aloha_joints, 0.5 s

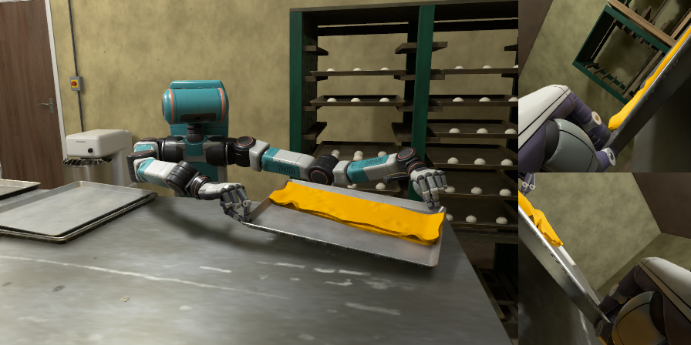R joints 105 -10 -85 34 126 -22 -50, 771 273 70, 41 50 -76, 29 72 63, 0, tips 13 44 119, 21 55 121, 6 55 122, -8 29 64, -17 31 56. L joints 78 62 0 32 85 -54 -71, 637 767 69, 64 21 -74, -77 11 -63, 0, tips 15 -42 120, 22 -52 120, 6 -55 122, -8 -29 63, -17 -31 56. Torso joints 180. Camera 1801 401 424, -97 -9 -22, -8 100 -2
[1.358, 1.088, -0.002, 0.562, 1.475, -0.946, -1.242, 0.00, 0.015, -0.042, 0.120, 0.022, -0.052, 0.120, 0.006, -0.055, 0.122, -0.008, -0.029, 0.063, -0.017, -0.031, 0.056, 1.838, -0.177, -1.477, 0.597, 2.205, -0.391, -0.876, 0.00, 0.013, 0.044, 0.119, 0.021, 0.055, 0.121, 0.006, 0.055, 0.122, -0.008, 0.029, 0.064, -0.017, 0.031, 0.056, 0.180]

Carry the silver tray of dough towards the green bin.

[1.411, 1.071, -0.075, 0.461, 1.399, -0.917, -1.286, 0.00, 0.021, -0.075, 0.098, 0.020, -0.036, 0.113, 0.005, -0.036, 0.110, -0.008, -0.029, 0.062, -0.016, -0.031, 0.056, 1.824, -0.281, -1.533, 0.451, 2.145, -0.438, -0.840, 0.00, 0.015, 0.073, 0.100, 0.021, 0.041, 0.116, 0.005, 0.037, 0.111, -0.008, 0.029, 0.064, -0.016, 0.031, 0.057, 0.182]
